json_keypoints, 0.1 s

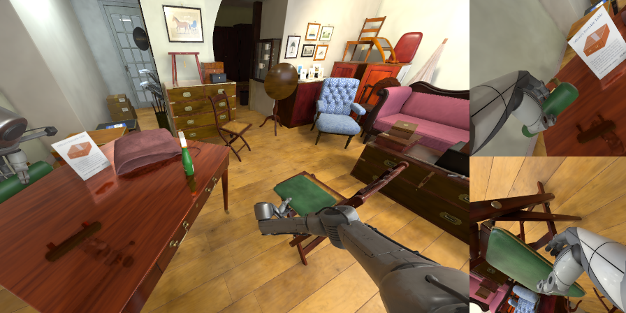R 674 -409 425, 47 -88 7, 4 -6 -100, 68, tips 12 10 133, 25 95 135, 7 93 135, -11 94 131. L 599 592 828, -10 16 -98, -50 -86 -9, 30, tips 15 -28 133, 26 -74 135, 8 -75 135, -10 -72 131. Base. Head -9 34. Camera 143 -11 1161, 81 -12 -57, -15 -99 0
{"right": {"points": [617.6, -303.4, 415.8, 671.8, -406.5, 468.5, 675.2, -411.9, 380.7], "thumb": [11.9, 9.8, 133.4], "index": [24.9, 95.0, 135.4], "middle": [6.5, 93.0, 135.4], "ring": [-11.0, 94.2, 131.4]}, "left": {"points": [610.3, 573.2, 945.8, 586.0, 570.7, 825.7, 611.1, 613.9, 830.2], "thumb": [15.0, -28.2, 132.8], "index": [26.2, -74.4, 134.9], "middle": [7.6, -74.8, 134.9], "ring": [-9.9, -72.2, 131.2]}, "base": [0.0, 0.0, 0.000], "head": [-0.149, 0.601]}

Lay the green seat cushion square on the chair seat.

{"right": {"points": [606.1, -274.7, 419.9, 660.4, -378.5, 473.8, 662.8, -383.2, 379.3], "thumb": [11.9, 7.0, 133.6], "index": [24.4, 99.4, 135.3], "middle": [6.1, 97.1, 135.2], "ring": [-11.0, 97.4, 131.3]}, "left": {"points": [610.3, 572.6, 948.0, 589.4, 576.6, 828.6, 607.2, 607.3, 831.8], "thumb": [7.0, -64.2, 117.8], "index": [22.9, -53.4, 128.1], "middle": [6.5, -64.2, 130.8], "ring": [-9.9, -68.1, 130.2]}, "base": [0.1, 0.0, 0.000], "head": [-0.146, 0.602]}
